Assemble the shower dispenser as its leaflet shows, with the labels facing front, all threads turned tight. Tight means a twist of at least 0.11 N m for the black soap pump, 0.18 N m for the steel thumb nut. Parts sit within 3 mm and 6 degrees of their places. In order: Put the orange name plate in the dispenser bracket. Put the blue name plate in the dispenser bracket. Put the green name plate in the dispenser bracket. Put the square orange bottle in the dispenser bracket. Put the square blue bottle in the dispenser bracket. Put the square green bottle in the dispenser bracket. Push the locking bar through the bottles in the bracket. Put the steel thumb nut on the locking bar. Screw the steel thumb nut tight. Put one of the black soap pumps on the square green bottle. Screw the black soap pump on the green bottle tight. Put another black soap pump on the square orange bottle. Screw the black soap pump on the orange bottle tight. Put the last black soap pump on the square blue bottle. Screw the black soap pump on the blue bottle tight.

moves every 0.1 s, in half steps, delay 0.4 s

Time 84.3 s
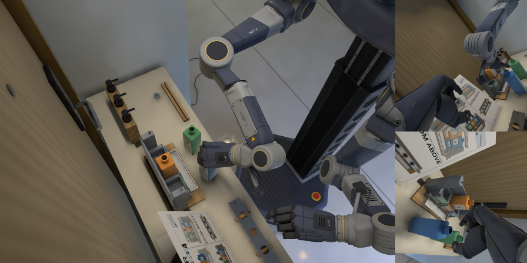C560 R504723355484576562403500475024t515520624i515574625m506544574r490541566l479539560e508664399 L546703298444582511580557485026t515481624i515425625m506457574r490459566l479461560e603727341

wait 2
R500514502e503496495
R502526502498500500500e506492491
R502530502e508488488
R500528502e508490488
R500524502
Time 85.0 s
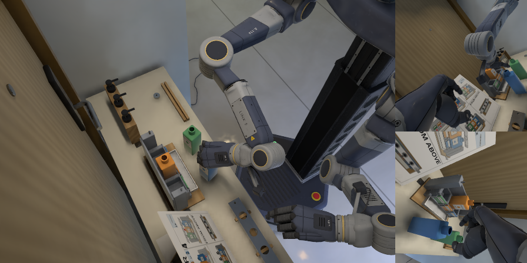C560 R504723355484576562403500475024t515520624i515574625m506544574r490541566l479539560e508664399 L546703298444582511580557485026t515481624i515425625m506457574r490459566l479461560e603727341

R501520504
R501512504
hold
hold
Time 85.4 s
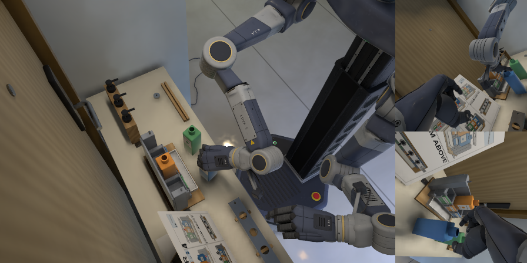C560 R504730355484577562403500475024t515520624i515574625m506544574r490541566l479539560e509662397 L546703298444582511580557485026t515481624i515425625m506457574r490459566l479461560e603727341

Rt500504500i500496500
Rt500512500i500488500
Rt500512500i500488500
Rt500511500i500487500
Rt500502499i500497499
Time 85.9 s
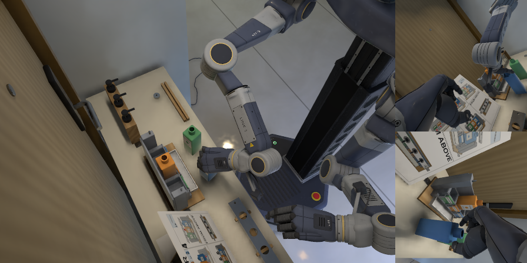C560 R504732355484577562403500475024t515520624i515574625m506544574r490541566l479539560e510663397 L546703298444582511580557485026t515481624i515425625m506457574r490459566l479461560e603727341

Rt501508497i501490496m500500498r500500498l500500498
Rt502516494i503484493m500500497r500500497
Rt502518494i503484494m500500497r500500497l501500497
Rt502519494i503484495m500500497r500500497
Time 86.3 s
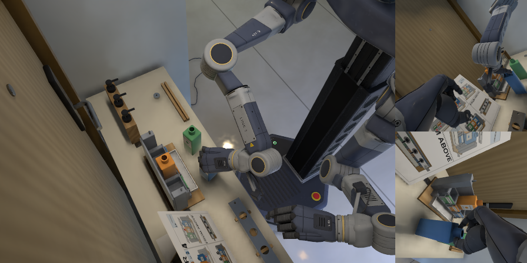C560 R504732355484577562403500475010t515529625i515565626m506544574r490541566l479539560e510663397 L546703298444582511580557485026t515481624i515425625m506457574r490459566l479461560e603727341

Rm500500497r500500497l501501498
Rm500500497r500500497l501500498
Rm500500497r500500497l500500498
hold
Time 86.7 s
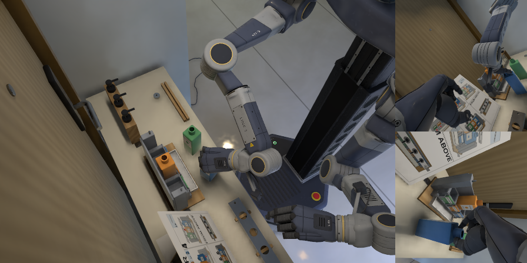C560 R504732355484577562403500475009t515529624i516562625m506544571r490541564l479539557e510663397 L546703298444582511580557485026t515481624i515425625m506457574r490459566l479461560e603727341

Rm500500497r500501497l500500498
Re499512504
Rm500500497r500501498l500501498e498524509
R501498504e499526506
R500486502500498500500e497502505
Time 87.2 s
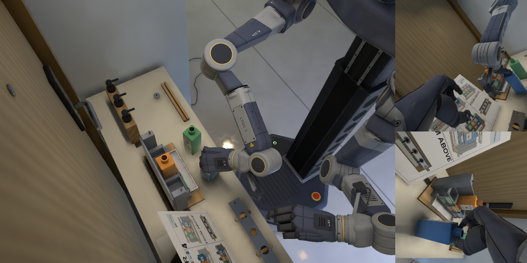C560 R504732355484577562403500475009t515530624i516562625m506544567r490540559l479540554e510663397 L546703298444582511580557485026t515481624i515425625m506457574r490459566l479461560e603727341

R500470502500494500500m500501499r499501499l500501499e493470504
R503464504500484500500e489450504
R503464505500472500500e485440509
R502462508500462498500e480434520 Le497500496
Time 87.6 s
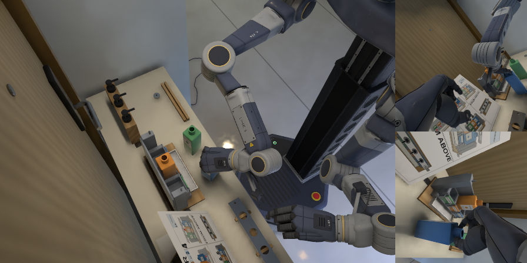C560 R504732355484577562403500475009t515530624i516563625m506544564r490541557l478541552e509667398 L546703298444582511580557485026t515481624i515425625m506457574r490459566l479461560e603727341

R500460510501456496500e476438533
R500460510501452496500t504518494r500501499e474448542 Le500498500
R498460513502450498500e471456551
R496458513500450498500e474450556
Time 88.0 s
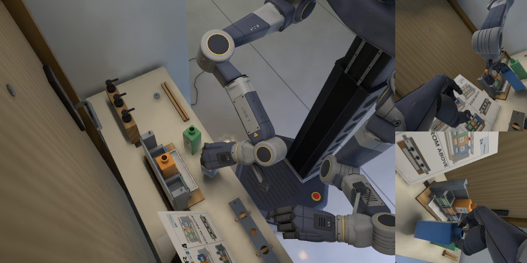C560 R504725355474577559408500460009t515530624i516563625m506545563r490542556l478542551e507658400 L546703298444582511580557485026t515481624i515425625m506457574r490459566l479461560e603727341

R494460513502450498500e472462567
R493460516502450498500e472468577
R493460516502450498500
R491460516502450498500
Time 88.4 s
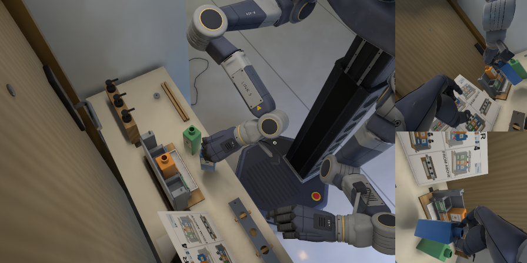C560 R503716357457577547429503430009t516530624i516563625m506545563r490543556l478542551e502646408 L546703298444582511580557485026t515481624i515425625m506457574r490459566l479461560e603727341

R489460516502450498500
R487462517502450500500e494460603
R485464519502450500500e499478608
R482466520504450497500e499508616
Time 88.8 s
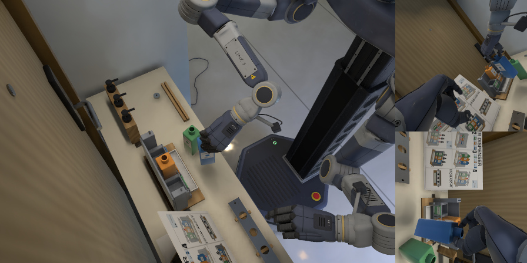C560 R501708359443577529460505408009t516530624i516563625m506545563r490543556l478542551e496637424 L546703298444582511580557485026t515481624i515425625m506457574r490459566l479461560e603727341

R485476515502462498500e499520590
R491488508500482500500t501517495e500512543
hold
hold
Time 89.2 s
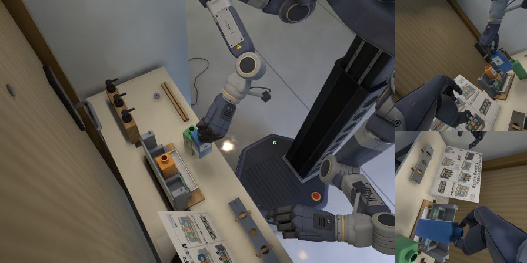C560 R497700362437577507497507400009t516530624i516563625m506545563r490543556l478542551e495630446 L546703298444582511580557485026t515481624i515425625m506457574r490459566l479461560e603727341

hold
hold
hold
Re495516503
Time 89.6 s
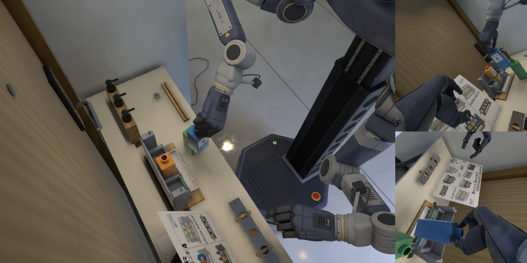C560 R495697363437577499510508401009t516530624i516563625m506545563r490543556l478542551e495633458 L546703299444582511581557485026t515481624i515425625m506457574r490459566l479461560e603727341

Re489544506
Re485568509
Re487572509
Re492574502
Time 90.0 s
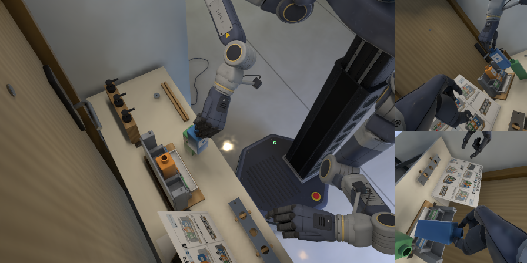C560 R495697363437578500510508401009t515530624i516563625m506545563r490543556l478542551e495633458 L546703299444582511580557485026t515481624i515425625m506457574r490459566l479461560e603727341

Re495578503
Re499576496
Re503584493
R502500502
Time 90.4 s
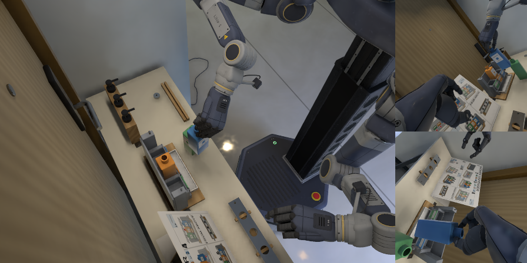C560 R495697363437578499510508401009t515530624i516563625m506545563r490543556l478542551e493645459 L546703299444582511581557485026t515481624i515425625m506457574r490459566l479461560e603727341

hold
hold
hold
R495496503500492500500
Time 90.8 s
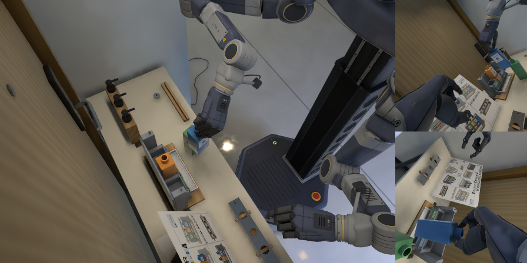C560 R496697362437578499510507401009t515530624i516563625m506545563r490543556l478542551e492661459 L546703299444582511581557485026t515481624i515425625m506457574r490459566l479461560e603727341

R486494503500482500500
R480494504502472500500
R477498507502466500500
R471500508502458500500
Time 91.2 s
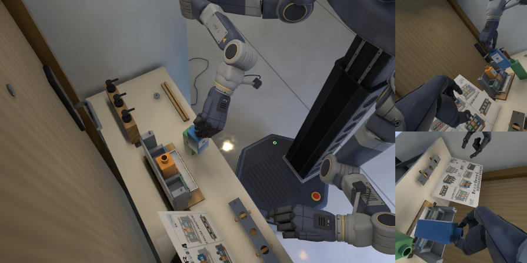C560 R496697363437578500510508401009t515530624i516563625m506545563r490543556l478542551e493663459 L546703299444582511580557485026t515481624i515425625m506457574r490459566l479461560e603727341

R467500509502452500500
R463502509502450502500
R462504512502448502500t503517495i502483494
R462508514502446502500
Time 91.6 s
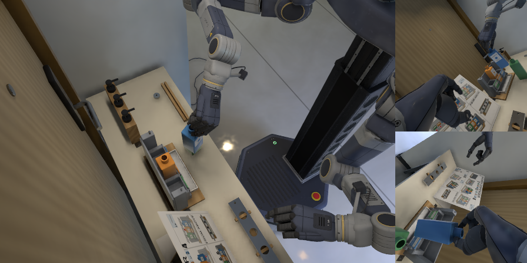C560 R491697363439578487532509406009t515530624i516563625m506545563r490543556l478542551e494662467 L546703299444582511580557485026t515481624i515425625m506457574r490459566l479461560e603727341

R464510513502446502500
R468514514502446502500
R470518514502446502500e495522474
R471520510501448504500e489508464
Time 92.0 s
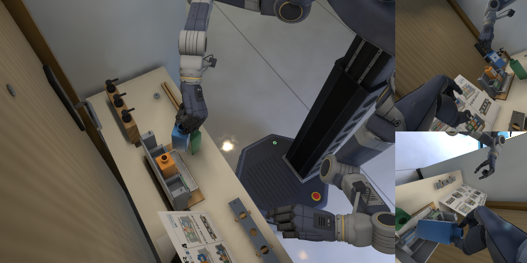C560 R482698364447578467565511425009t516530624i516563625m506545563r490543556l478542551e497664475 L546703299444582511580557485026t515481624i515425625m506457574r490459566l479461560e603727341

R473520505501452504500
R476520501503456504500
R479518498503460504500
R480512494500466502500
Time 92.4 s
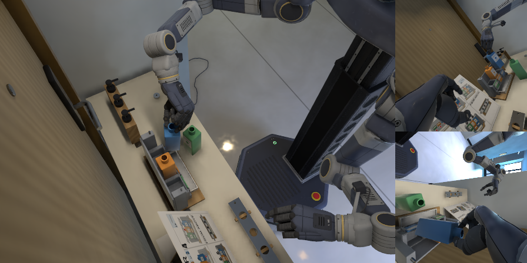C560 R475702367464578449589513456009t516530624i516563625m506545563r490543556l478542551e497671471 L546703299444582511581557485026t515481624i515425625m506457574r490459566l479461560e603727341

R480510494500472502500
R480512492500482502500
R480512490500492502500
R488508492
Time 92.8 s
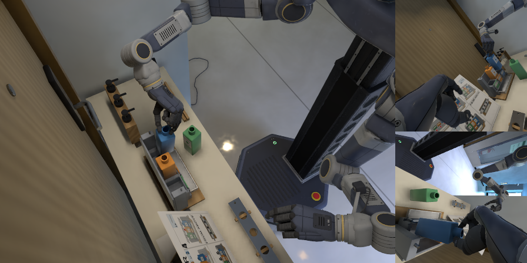C560 R470706366480578441598515486009t516530624i516563625m506545563r490543556l478542551e495671462 L546703299444582511581557485026t515481624i515425625m506457574r490459566l479461560e603727341

hold
R500498502
hold
hold
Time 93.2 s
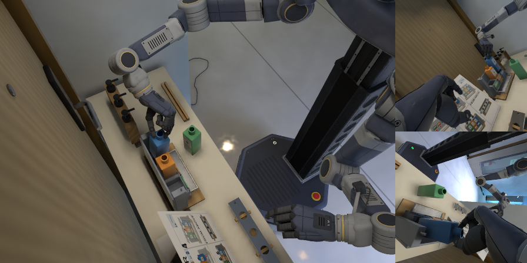C560 R466708365487578439599515498009t516530624i516563625m506545563r490543556l478542551e493670452 L546703299444582511581557485026t515481624i515425625m506457574r490459566l479461560e603727341

R502502502498508502500e500500512
R500508502495516505500
R500510502495512503500t501518495
R502508502
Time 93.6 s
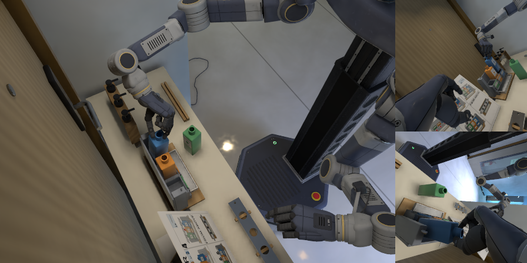C560 R466709364486578439599516498009t516530624i516563625m506545563r490543556l478542551e493670452 L546703299444582511580557485026t515481624i515425625m506457574r490459566l479461560e603727341

R504506499
R504506499
R508504500
R512502500
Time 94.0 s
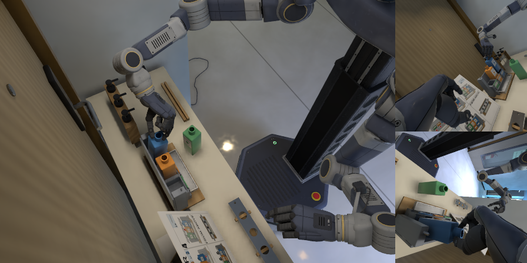C560 R465710364480576438598517490009t516530624i516563625m506545563r490543556l478542551e494672456 L546703299444582511580557485026t515481624i515425625m506457574r490459566l479461560e603727341

R512500500
R510500500
R504502501500500498500
R498504500499500494500
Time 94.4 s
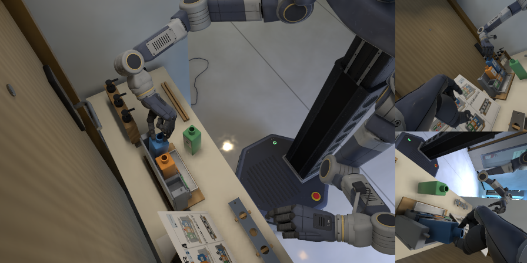C560 R466712364480576438598517490009t516530624i516563625m506545563r490543556l478542551e494673456 L546703298444582511581557485026t515481624i515425625m506457574r490459566l479461560e603727341

R492504502496500493500
R493504504496500493500
R495506505498500492500
R495506503499500494500
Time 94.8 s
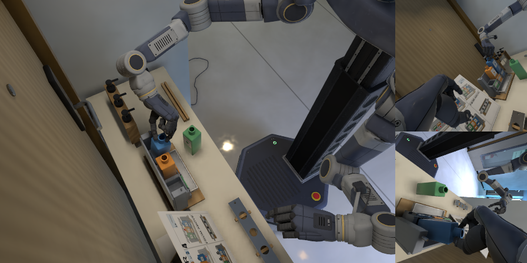C560 R467712364481576438598516490009t515530624i516563625m506545563r490543556l478542551e494674456 L546703299444582511580557485026t515481624i515425625m506457574r490459566l479461560e603727341

R493506504499500494500
R493506504499500494500
R493506504499500494500
R495506503
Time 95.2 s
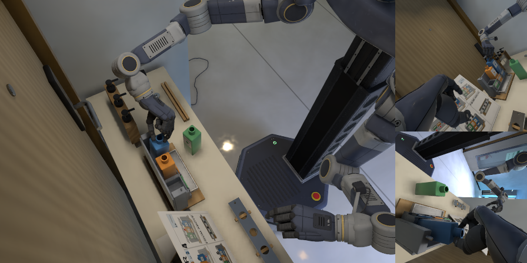C560 R465714364486576437599510489009t515530624i516563625m506545563r490543556l478542551e494675454 L546703299444582511581557485026t515481624i515425625m506457574r490459566l479461560e603727341

R495506503499500496500
R495506503499500496500
R495506503497500496500
R495508503
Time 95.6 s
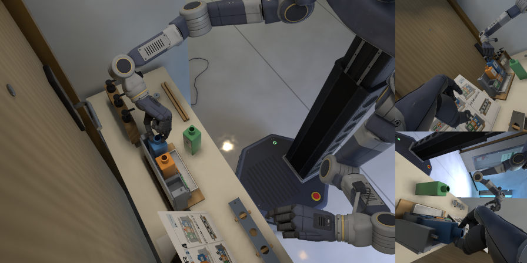C560 R463715365489576436599506490009t515530624i516563625m506545563r490543556l478542551e494675452 L546703299444582511581557485026t515481624i515425625m506457574r490459566l479461560e603727341

R498508502500500498500
R500510502
R502510502
R502510502
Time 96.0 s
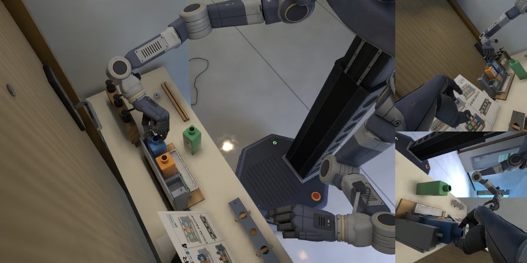C560 R462717365491575435599503489009t516530624i516563625m506545563r490543556l478542551e494676450 L546703299444582511581557485026t515481624i515425625m506457574r490459566l479461560e603727341

R502510502e499496496
R502510502
R502508502
hold
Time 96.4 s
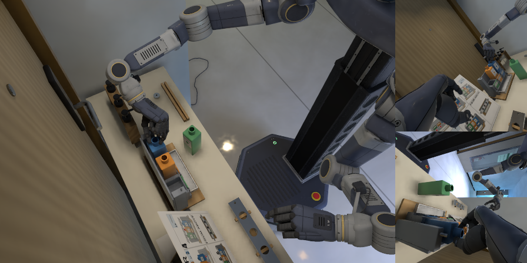C560 R461720365492575435599502489009t516530624i516563625m506545563r490543556l478542551e494677449 L546703299444582511581557485026t515481624i515425625m506457574r490459566l479461560e603727341

hold
hold
hold
hold
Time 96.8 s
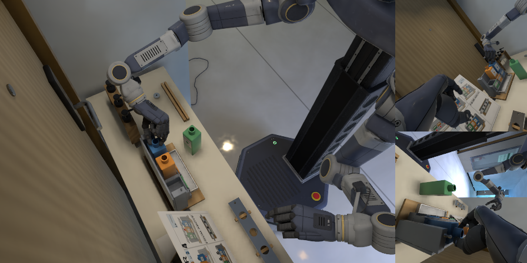C560 R461722365492575435599502489009t516530624i516563625m506545563r490543556l478542551e494677449 L546703299444582511580557485026t515481624i515425625m506457574r490459566l479461560e603727341

R502498500
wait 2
Rt501517494i502484494
Rt500508498i501492498
Rt500499500i501500500
Rt500499500i500502500
Rt500498500i500503500
Rt500497500i500503500
Rt500492500i500508500m500499503r500498502l500499502
Rt500493500m500499506r500499504l500499503
Rm500500506r500497505l501497504
Rm500500506r500499506l501499505
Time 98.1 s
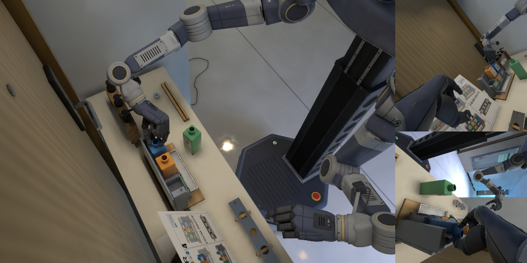C560 R461722365492576435599502489013t515528624i516565625m506545563r490543556l478542551e494677448 L546703299444582511580557485026t515481624i515425625m506457574r490459566l479461560e603727341

Rm500500505
Rm500499504r500501503l500501503
Rr500500502l500500502
Rr500500502
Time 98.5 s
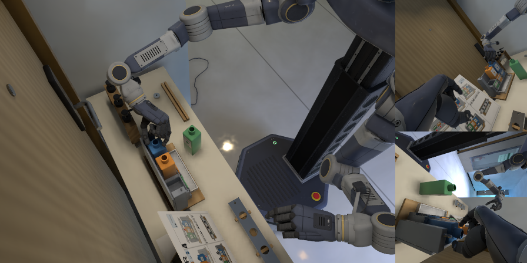C560 R461722365492575435599502489023t515521624i516573625m506544568r490541559l478540554e494677448 L546703299444582511580557485026t515481624i515425625m506457574r490459566l479461560e603727341

Rm500500501
Rr500500501l501500501 Lt500499500i500501500
R505486503500502500500 L496500511498506498500
R505464505 L485504525493514497500
R505458515504512497500 L475508538491522496500
